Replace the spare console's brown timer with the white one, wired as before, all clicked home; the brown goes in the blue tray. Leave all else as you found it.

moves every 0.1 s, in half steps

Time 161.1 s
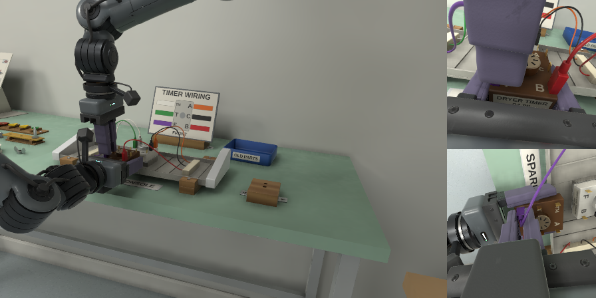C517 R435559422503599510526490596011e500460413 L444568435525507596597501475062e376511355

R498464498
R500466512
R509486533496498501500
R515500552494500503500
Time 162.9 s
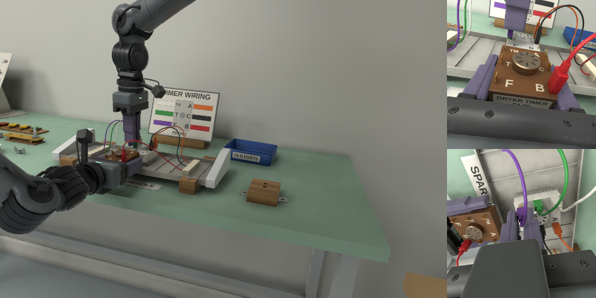C517 R442560448500600500526500597011e498456414 L443569435526507596597500474062e377511355

R500510500
R500510500
R500510500
R500512500
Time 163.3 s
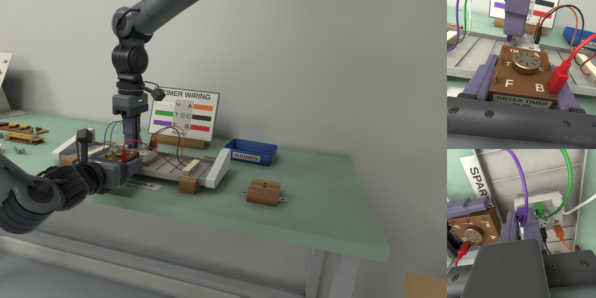C517 R442562448500600500526500597011e497457414 L443569435526507596597500474062e377511355

R500514500
R500516498
R502518498
R502518498
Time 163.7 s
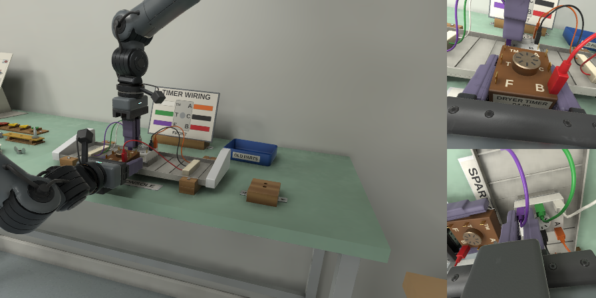C517 R442563448500600500526500597011e496458414 L444569435526507596597500474062e377511355

R501516496
hold
hold
R502508498
R500502500500500500510
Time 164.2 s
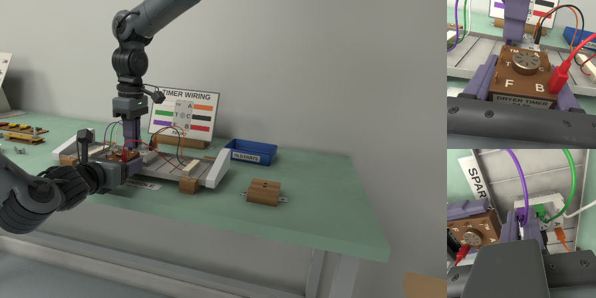C517 R442563448500600500526500597011e497458414 L443569435526507596597500474062e377511355

R500500500500500500505
hold
hold
hold
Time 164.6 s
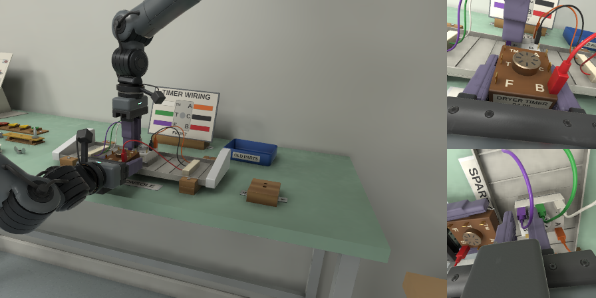C517 R442563448500600500526500597020e497458414 L443569435526507596597500474062e377511355

hold
hold
hold
R502498500
R510492497
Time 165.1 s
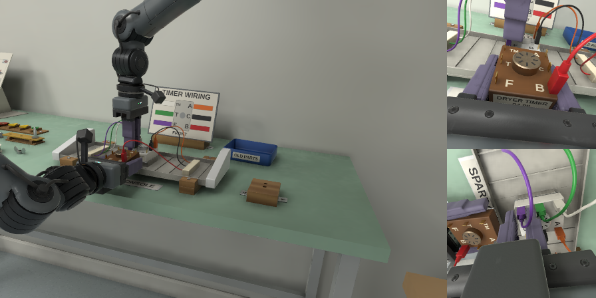C517 R443563448500600500526500597016e497458414 L443569435526507596597500474062e377511355

R518484496
R522478495
R519476491500500500505
R501482464502500500500
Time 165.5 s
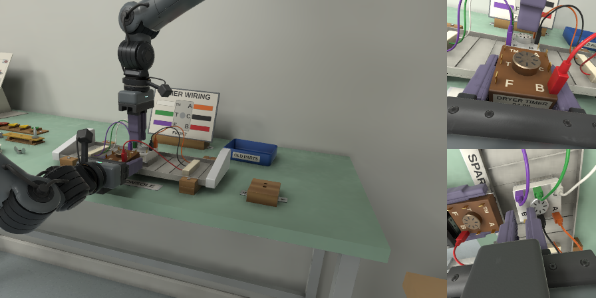C517 R447558446500600501526499596016e503455415 L444569435526507596597500474062e377511355

R485488433506500499500e520496501
R479490420508500497500
R477488422508500497500
R477488422508500499500
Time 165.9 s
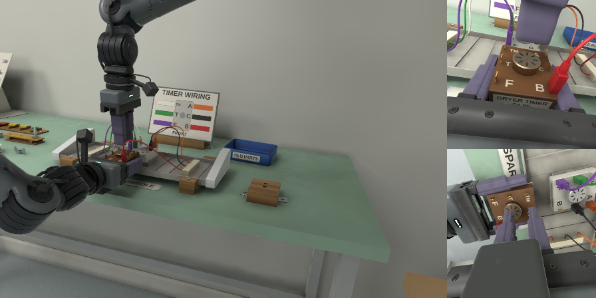C517 R442555429502600507526493596021e507456414 L443569435526507596597500474062e377512355

R482490426508500499500
R497498452
R512506482
R520512497
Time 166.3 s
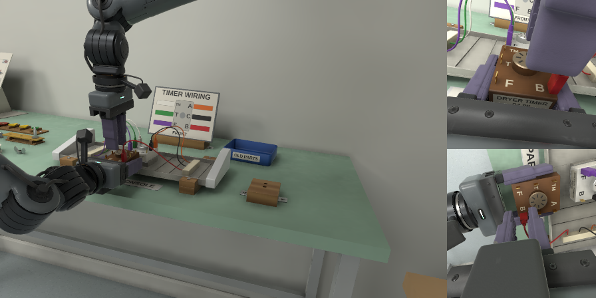C517 R442556420502599510526490596021e507458414 L443569435526507596597500474062e377511355

R520516497
R512518498
R504518501
R500516502
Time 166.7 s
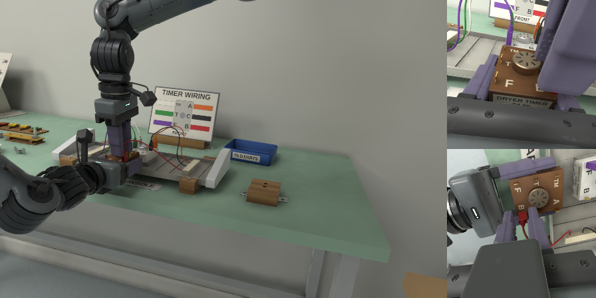C517 R444559420502600510526490596021e509459413 L443569435526507596597500474062e377511355

R500512502
R500506502
hold
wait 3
R498500500
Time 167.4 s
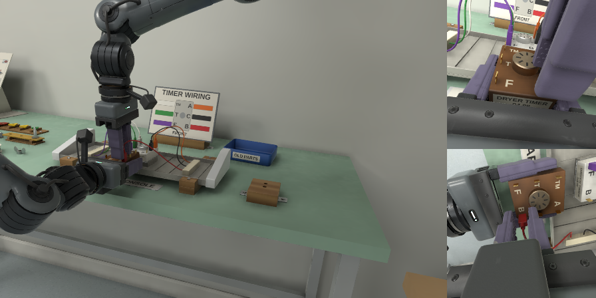C517 R444561420502600510526490596021e509460412 L443569435526507596597500474062e377511355

hold
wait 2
R500500500500500500479
hold
hold
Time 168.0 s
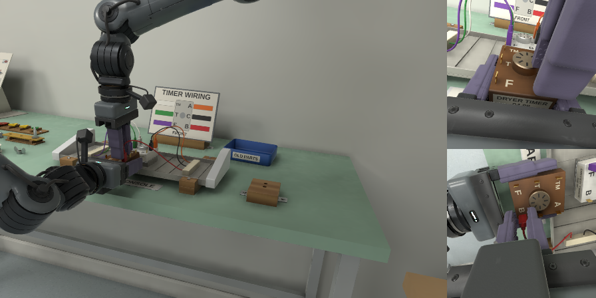C517 R444561420502600510526490596012e509460412 L443569435526507596597500474062e377511355

hold
hold
hold
R500494500
R500484498
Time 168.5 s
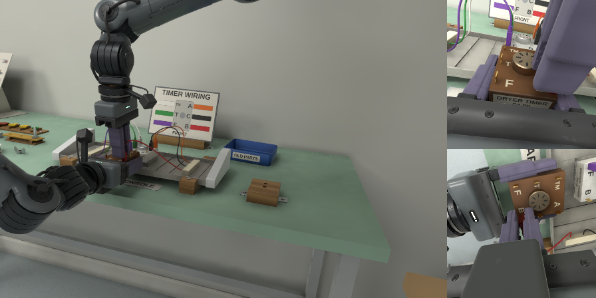C517 R444560420502600510526490596011e509460412 L444569435526507596597500474062e376511355

R498474498e497482506
R498464498
R502468512
R511488533496500501500
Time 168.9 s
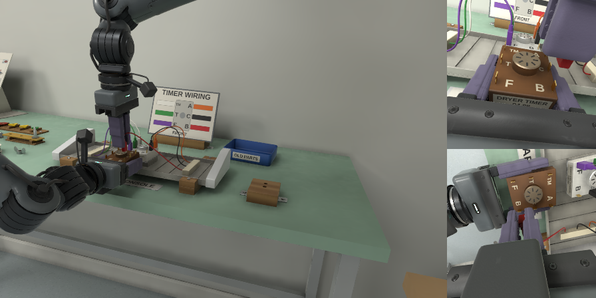C517 R444554422502600509526491596011e510456414 L443569435526507596597500474062e377511355

R515500552494500501500
R520506568492500501500
R520510572492500501500
R520510574494500501500
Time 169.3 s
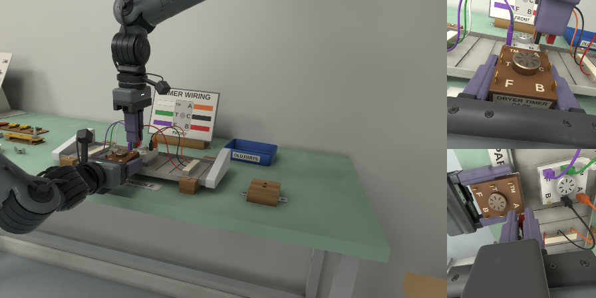C517 R449556436501600503526497596011e511455414 L443569435526507596597500474062e377511355

R517510564494500503500
R513510551496500503500
R510514531498500500500
R504518512
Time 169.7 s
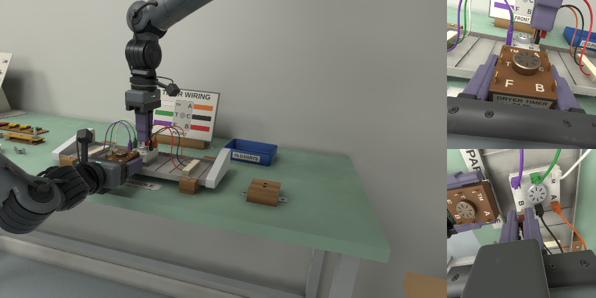C517 R451558446500600500526500597011e508455414 L443569435526507596597500474062e377511355

R500516502
hold
hold
hold
R500502500
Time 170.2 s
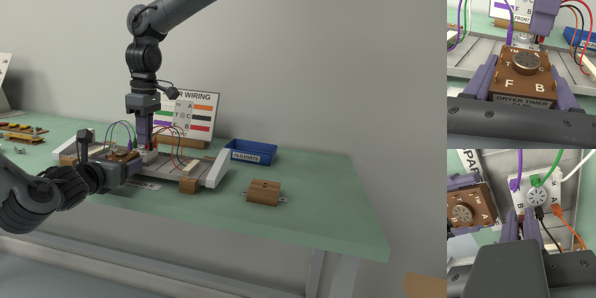C517 R451560446500600500526500597011e508456414 L443569435526507596597500474062e377511355

R500504500
R500508500
R500510500
R500512500
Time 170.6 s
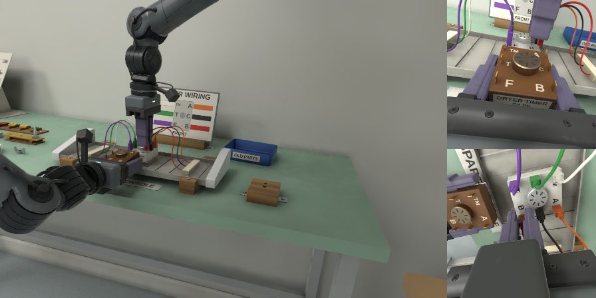C517 R451561446500600500526500597011e507457414 L443569435526507596597500474062e377511355

R500512500e494500501
R500514500
R502514498
R502516498
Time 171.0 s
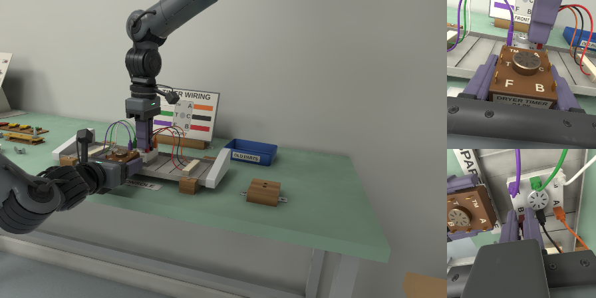C517 R451563446500600500526500597011e506457414 L443569435526507596597500474062e377511355

R502516498
R501516496
hold
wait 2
R500508498
